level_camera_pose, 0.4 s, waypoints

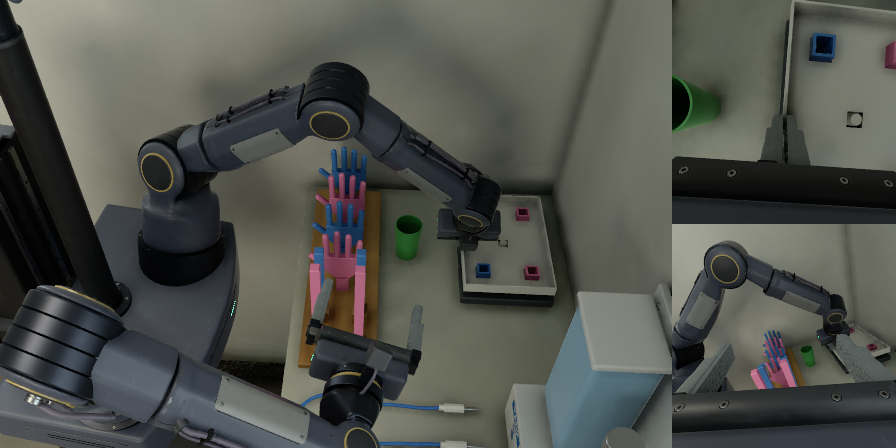R 42 745 559, 18 7 98, 96 21 -19, 110. L 243 1048 940, 5 91 42, 100 -3 -7, 2. Base. Camera 1112, 0 73 68, 100 1 0
R510686390518507598596521481110 L561762485505591542600497493002 B500500500

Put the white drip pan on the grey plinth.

R511686390 L561767485506591542600497493000
